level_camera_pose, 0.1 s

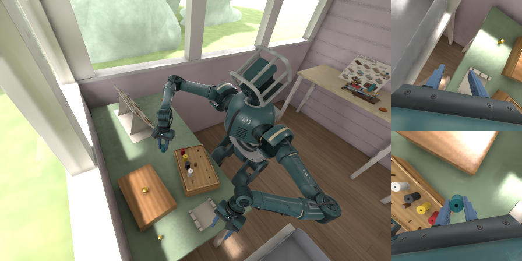R -126 788 650, -4 98 -20, -98 0 21, 28. L 161 790 228, -26 92 -28, -75 -1 67, 56. Base. Camera 949, 5 70 71, 100 -8 0
R469697412496598480402500521028 L540698307474592472425499567056 B500500500

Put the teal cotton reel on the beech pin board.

R479697404496598480402500521000
